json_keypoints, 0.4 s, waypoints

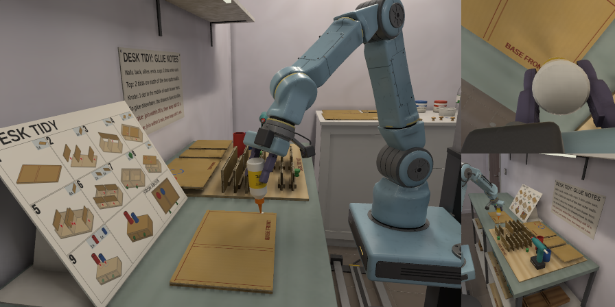R 439 323 976, 31 31 -90, 72 -69 1, 37. Base. Camera 381 976 1205, 18 -95 -26, -98 -18 -3
{"arm": {"points": [402.3, 285.7, 1083.6, 418.3, 342.4, 975.3, 459.6, 303.2, 975.8]}, "base": [0.0, 0.0, 0.000]}

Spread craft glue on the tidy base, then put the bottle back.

{"arm": {"points": [400.6, 372.0, 1084.3, 417.7, 428.0, 976.2, 456.0, 391.6, 976.4]}, "base": [0.1, 0.2, -0.001]}
